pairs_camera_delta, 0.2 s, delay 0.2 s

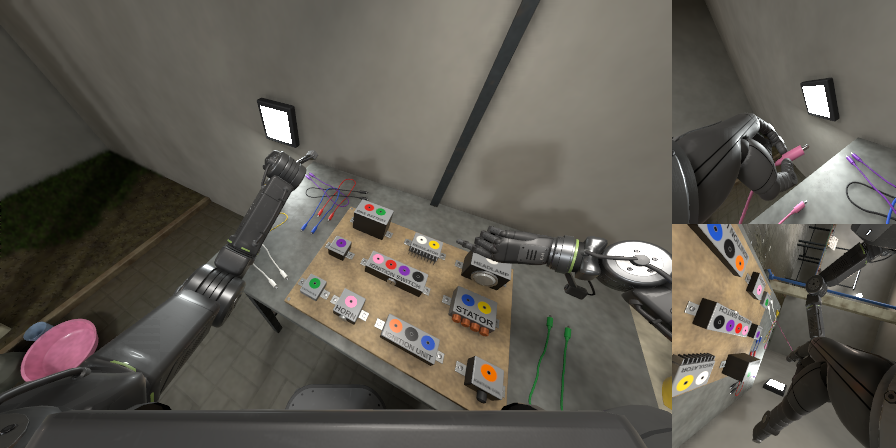R 321 32 494, -16 -33 93, -98 14 -12, 61, tips 13 -11 103, 13 89 104, 5 37 63, -9 34 56, -18 32 50. L -155 -171 697, 9 13 99, 70 69 -16, 1, tips 15 -30 91, 16 -49 92, 5 -37 53, -9 -36 47, -18 -35 42. Base. Head 0 50. Camera 619, 0 -64 -77

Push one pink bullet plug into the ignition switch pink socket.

R: position x=+0 y=+0 z=+0 grip=-1 thumb thumb_x=+0 thumb_y=+0 thumb_z=+0 index index_x=+1 index_y=+0 index_z=+0 middle middle_x=+0 middle_y=-1 middle_z=+0 ring ring_x=+0 ring_y=+0 ring_z=+0 little little_x=+0 little_y=+0 little_z=+0 | L: position x=+15 y=-36 z=-52 rotation rx=+6.6 ry=-0.5 rz=+19.8 grip=-1 thumb thumb_x=+2 thumb_y=-17 thumb_z=-11 index index_x=+3 index_y=+16 index_z=-11 middle middle_x=+0 middle_y=+0 middle_z=+0 ring ring_x=+0 ring_y=+0 ring_z=+0 little little_x=+0 little_y=+0 little_z=+0 | base forward=+0 left=+0 turn_left=+0.0 | head pan=-0.1 tilt=+0.0
